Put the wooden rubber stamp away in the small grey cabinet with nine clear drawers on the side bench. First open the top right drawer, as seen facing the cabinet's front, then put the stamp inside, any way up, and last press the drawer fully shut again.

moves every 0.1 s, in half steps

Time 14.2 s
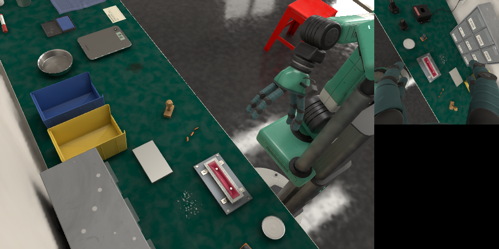C556 R575676379469581451407463496126t518426647i518574647m482574647r482426647e662645438

Rt500501500i500499500m500499500r500501500
R494502498500500502500t500512500i500488500m500488500r500512500
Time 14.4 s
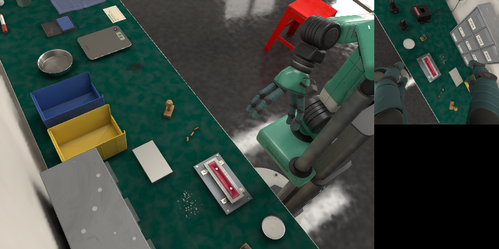C556 R575676379469581451407463496126t518426647i518573647m482573647r482427647e662645438

R484506496500502506500
R464514492502504510500t500510499i500490499m500490499r500510499
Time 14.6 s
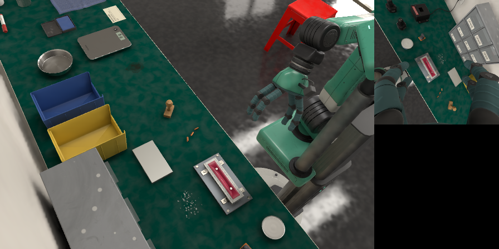C556 R573676379467581451408460497108t518437647i518562647m482562647r482438647e662645438

R444522489504506516500t500506499i500490499m500490499r500510499
R422530483504508524500t500505500i500489500m500489500r500511500
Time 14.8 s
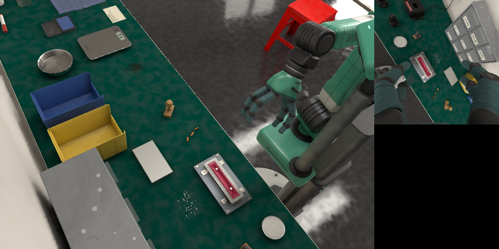C556 R567679378461579453411455498098t518441646i518556646m482556646r482444646e660644437

R406534479506508530500t500505500i500488500m500488500r500512500
R396538479506508534500t500507500i500488500m500488500r500512500
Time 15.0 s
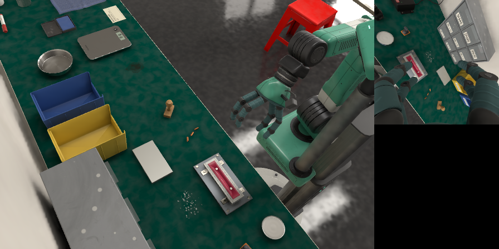C556 R557682376452576456416446499088t518445646i518549647m482549647r482451647e656644436

R388542477506508536500t500508500i500488500m500488500r500512500
R388542477506506536500t500509500i500488500m500488500r500512500
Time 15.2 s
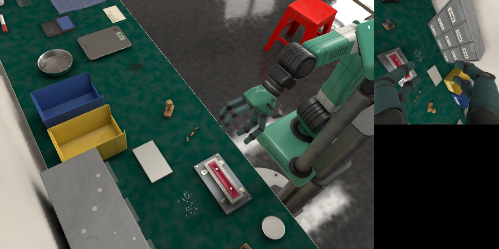C556 R546686374442571459423437500075t518450646i518542647m482542647r482458647e651644434

R388542475506504536500t500509500i500488500m500488500r500512500
R388542475504502536500t500509500i500488500m500488500r500512500
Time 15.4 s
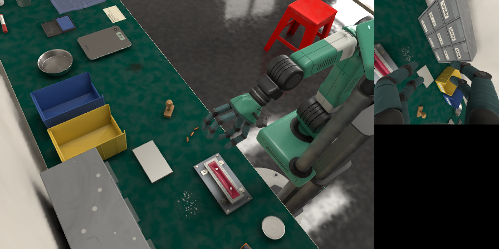C556 R537689372436566461428430499065t518455646i518536647m482536647r482464647e645644430

R388542477504500538500t500509500i500490500m500490500r500510500
R388542479504500538500t500512500i500495500m500495500r500505500
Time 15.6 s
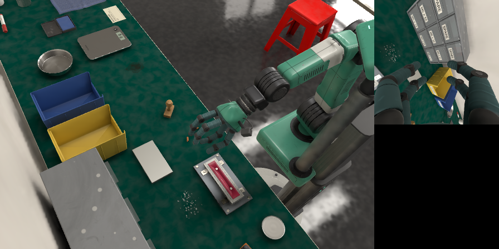C556 R523694369426556462440420498050t518462647i518528647m482528647r482472647e638644427

R388542479504498536500t500512500i500497500m500497500r500503500
R398538481502498532500t500501500i500497500m500497500r500503500
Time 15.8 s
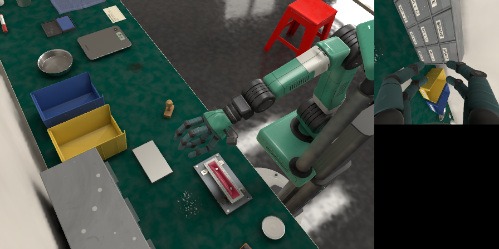C556 R515697367422550462448415497043t518469647i518528647m482528647r482472647e629646423

R420530487500496526500t500507498i500485496m500485496r500515496
R438524491498496522500t500504500i500499500m500499500r500501500
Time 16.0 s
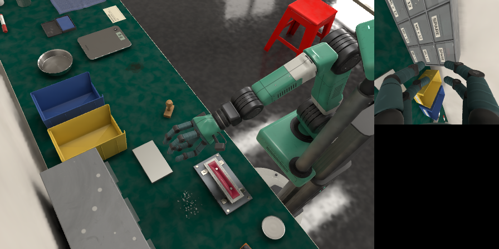C556 R505700365417541461457410496032t518472646i518520645m482520645r482480645e622648420

R444522491498496518500t500511498i500489497m500489497r500511497
R428528487498494522500t500501501i500507502m500507502r500493502
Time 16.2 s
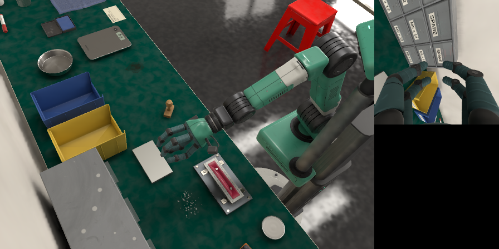C556 R499703364416536460463407496025t518477645i518518645m482518645r482482645e617650418

R408534483498492530500
R396538479494490536500
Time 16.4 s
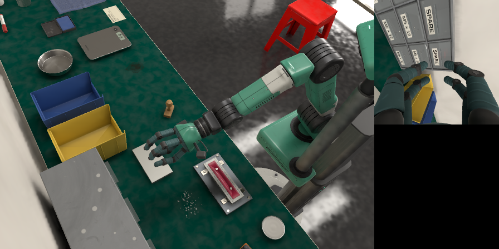C556 R489706362414526457473404495033t518475646i518524647m482524647r482476647e608654415

R400534475492488536500
R414524475492488534500i500501500m500501500r500499500
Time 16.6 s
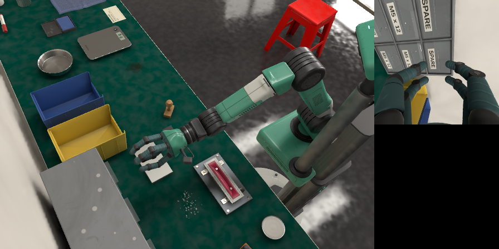C556 R481708360413517454482402497035t518474647i518526647m482526647r482474647e597660413

R430516475494488528500
R450510481494490522500
